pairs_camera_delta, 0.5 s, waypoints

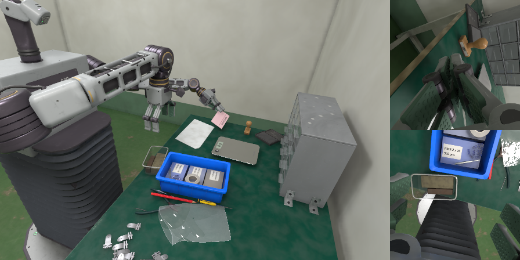R -125 -27 793, -5 85 53, -35 48 -80, 112. L 156 -123 1327, 70 69 -17, 42 -60 -69, 1. Camera 667, 5 -85 -53

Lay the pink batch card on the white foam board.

R: position x=+0 y=+0 z=+0 rotation rx=+0.0 ry=+0.0 rz=-0.1 | L: position x=-116 y=+30 z=-56 rotation rx=-2.4 ry=+1.0 rz=-3.0 grip=-1
